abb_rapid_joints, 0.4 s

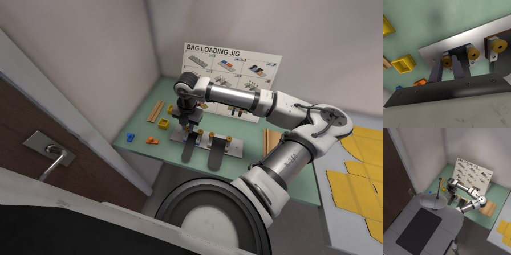R joints 44 93 -87 130 -85 90 -86, 583 136 876, -1 1 -100, -13 -99 -1, 23. Torso joints 591. Base. Camera 240 20 1373, 57 16 -81, 27 -96 0
MoveAbsJ [43.7,93.5,-86.8,129.6,-84.9,89.8,-86.5], vmax, fine, tool0;
g_MoveTo 23.2;
Set_torso [591.0];
Set_base [0.0,0.0,0.0];

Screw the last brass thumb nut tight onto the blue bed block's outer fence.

MoveAbsJ [43.6,96.6,-87.6,129.2,-82.9,87.5,-29.5], vmax, fine, tool0;
g_MoveTo 0.2;
Set_torso [586.6];
Set_base [0.1,0.1,0.0];
